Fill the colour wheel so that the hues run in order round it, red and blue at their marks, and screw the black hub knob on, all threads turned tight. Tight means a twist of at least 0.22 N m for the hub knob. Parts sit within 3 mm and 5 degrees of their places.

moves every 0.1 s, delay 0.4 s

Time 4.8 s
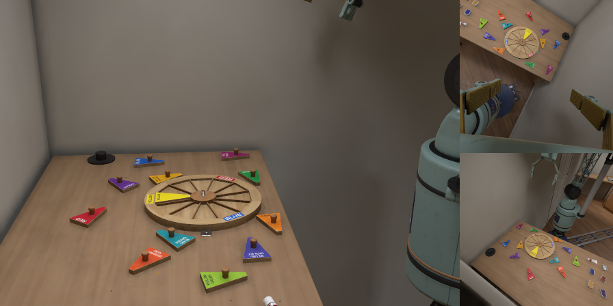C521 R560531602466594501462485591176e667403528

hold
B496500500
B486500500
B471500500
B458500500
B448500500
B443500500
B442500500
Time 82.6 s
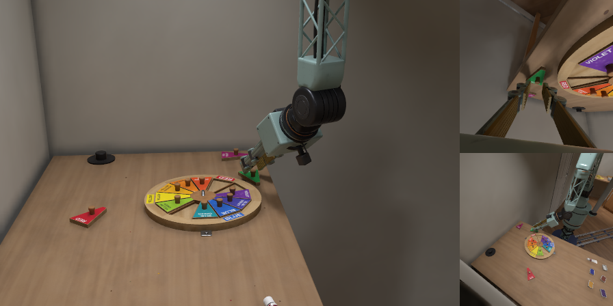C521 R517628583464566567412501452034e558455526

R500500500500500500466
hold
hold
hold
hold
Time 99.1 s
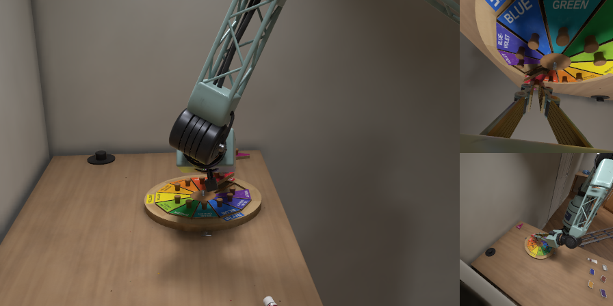C521 R493623562508553584400504507013e544475500

R499501497498500501500
R500502500496500502500
R501502501494500503500
R501502501493500503500
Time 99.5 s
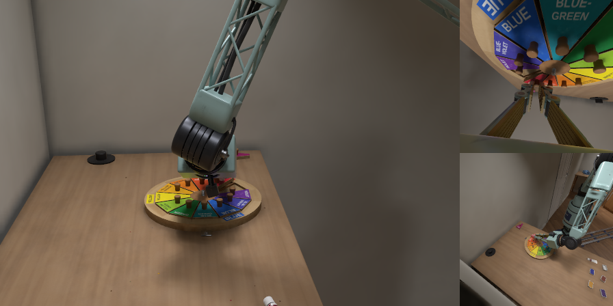C521 R492626561507553584400503506013e543477499

R501501502494500502500
R501501502
hold
hold
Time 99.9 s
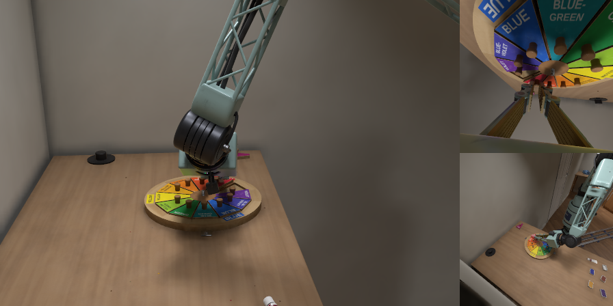C521 R492626561505558581400500506013e544475500

R500501501500500500510
hold
hold
hold
R500498500
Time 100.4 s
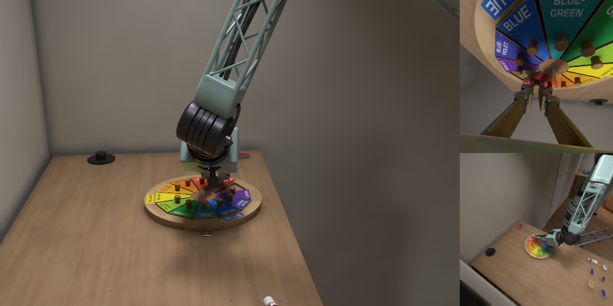C521 R493627561504561579400499506013e546472503

R500492499
R500486502500501500511
R502482513499506500500
R504481527498511500500
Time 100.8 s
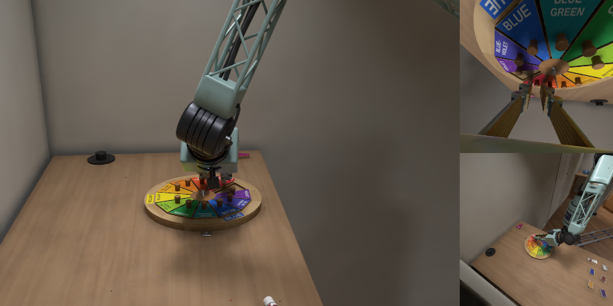C521 R493627562504561579400499506023e546472503

R507486541497515500500
R509492550497517500500
R510498555498519500500
R509500555498519501500
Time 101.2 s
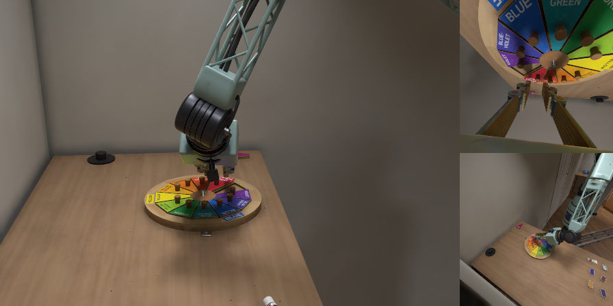C521 R493622563507561579400499509034e548469505

R509500554498518501500
R511500554498517501500
R510501554499517501500
R510501553499517501500
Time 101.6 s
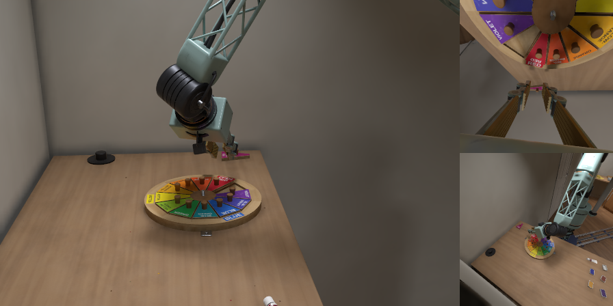C521 R496618580522565573404500529034e547468522

R510503549499516501500
R509506542499513501500
R505509529500509501500
R503510517501506501500
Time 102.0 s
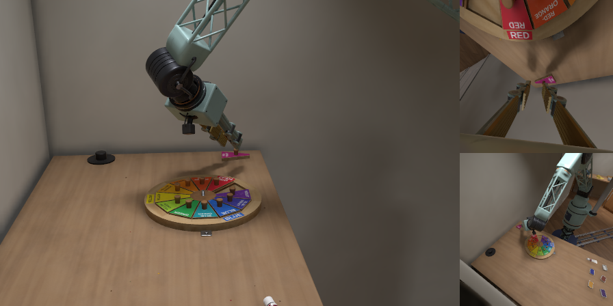C521 R501618605541568560417500556034e545473542

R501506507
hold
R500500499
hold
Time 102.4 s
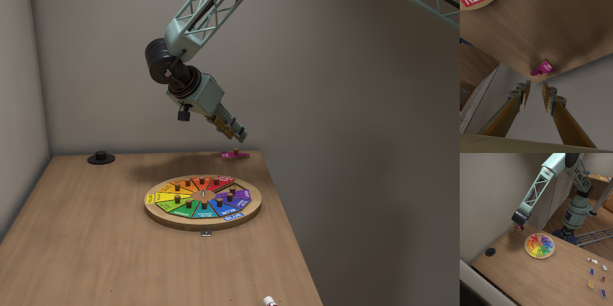C521 R505620623552571548431501572034e544480559

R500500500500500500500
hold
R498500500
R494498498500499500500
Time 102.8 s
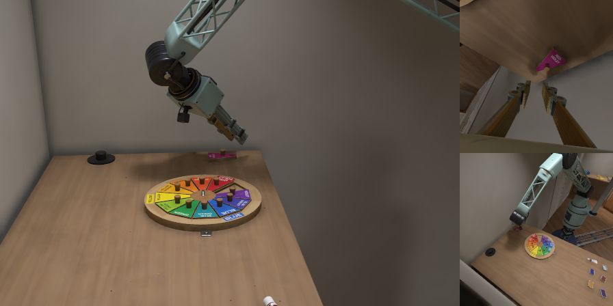C521 R505621625553570548433500574034e544482561

R489498497500498500500
R487500496
R488503497501498500500
hold
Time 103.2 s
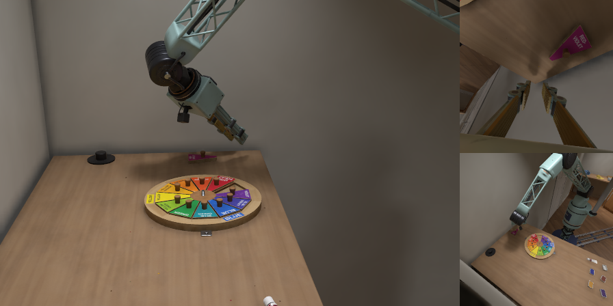C521 R505621625553570548433500574034e544482561

hold
R500500501500500500500
hold
hold
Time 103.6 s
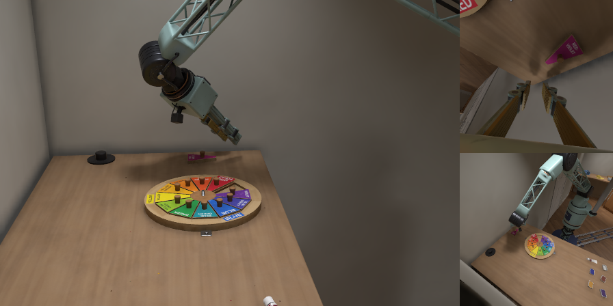C521 R500621623552570549431500572034e542484559

R495498499500501500500
R488497497501503499500
R478498495502504498500
R472500494503506497500
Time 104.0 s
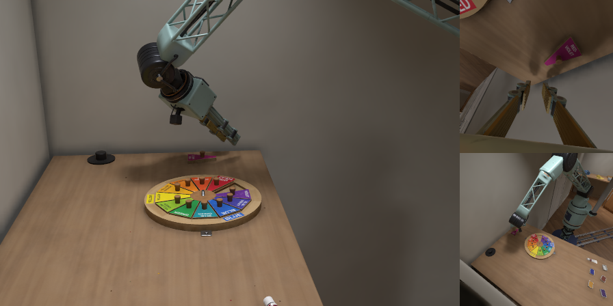C521 R499622623552570550431500572034e542485559

R468501493503506497500
R469503493503506496500
R475504494503505497500
R483505497503503498500
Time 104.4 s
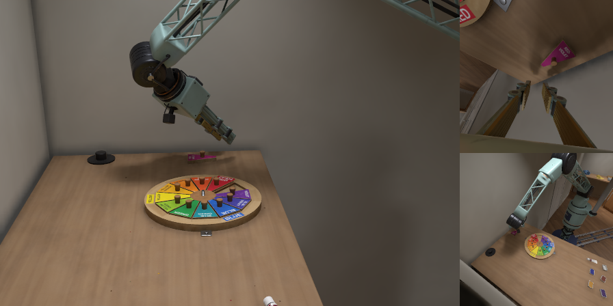C521 R495620622554569548433500574034e539490558

R493503499502501499500
hold
hold
hold
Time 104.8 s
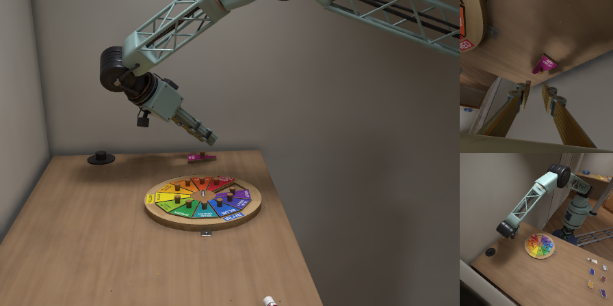C521 R482621619561565545441501580034e531508558

R499506500
R499513500501499500500
R499517500
R500515499
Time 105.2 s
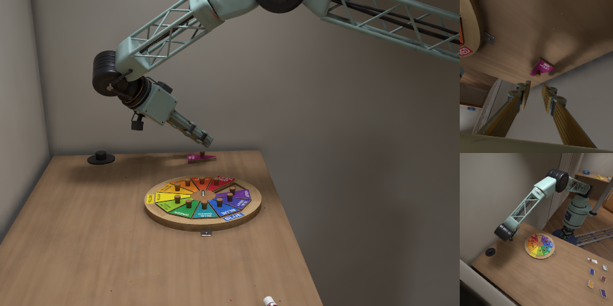C521 R480622619562564545442500581034e529513557

R500510500
R500506500
R500502500
hold
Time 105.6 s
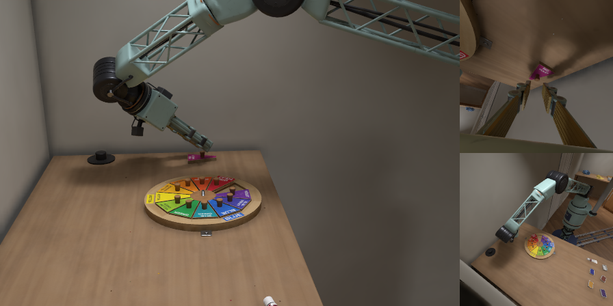C521 R480626619562563546441500581034e528515557

hold
R500500500500500500466
hold
hold
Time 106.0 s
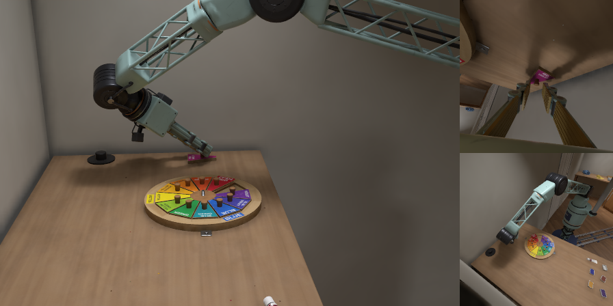C521 R480629619562563546441499581034e528518557

hold
hold
hold
hold
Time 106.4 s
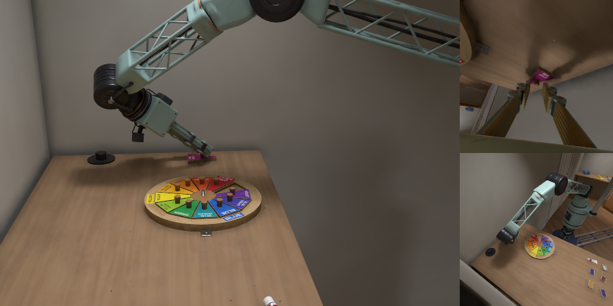C521 R480629619562563546441499581031e528517557

hold
R500493500
R500486500500499500500
R500481499499496500500
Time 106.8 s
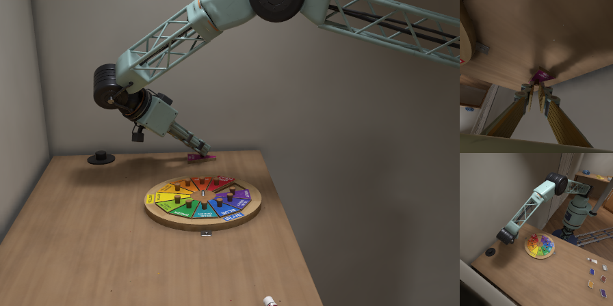C521 R480629619562563546441499581013e528517557

R501483498499492500500
R502485496500487501500
R502487493500483501500
R503489490500481501500
R504492489499480501500
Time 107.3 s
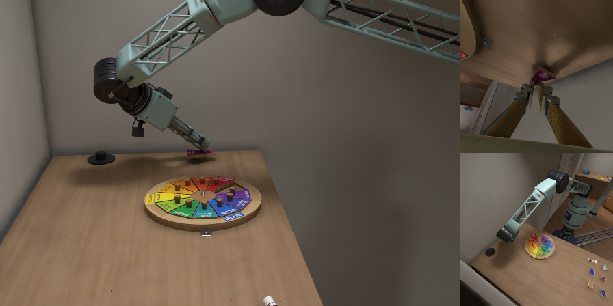C521 R480625619561563547440499580013e529513556

R504493488499480501500
R504494487498481501500
R505495487498481501500
R505496487498481501500
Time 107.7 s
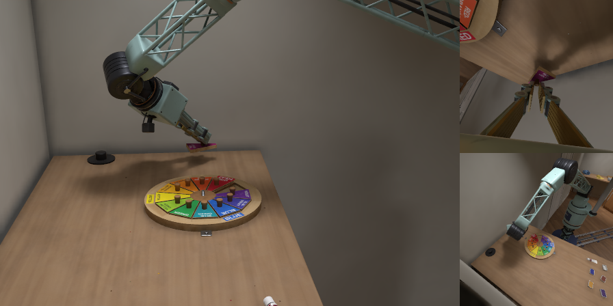C521 R481619617549563560423499563013e534496549

R505496487498481501500
R505497487498481500500
R506498488498481500500
R505499488498481500500
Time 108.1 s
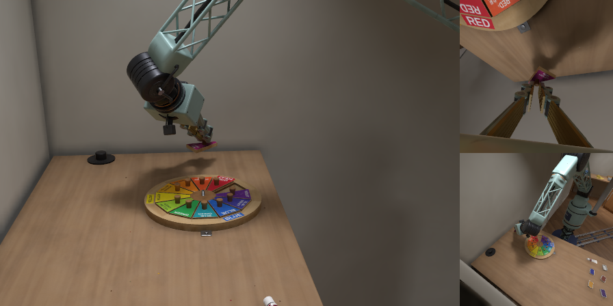C521 R482617612531564570409499541013e541479540

R505499488499482500500
R505499488499482500500
R506499488498481500500
R506499488498480500500
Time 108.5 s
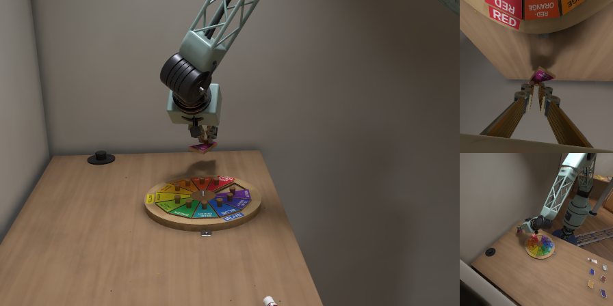C521 R485616607509564576401498514013e549467535

R506499488498481499500
R505500489498481499500
R505500489498481499500
R505500489498480500500
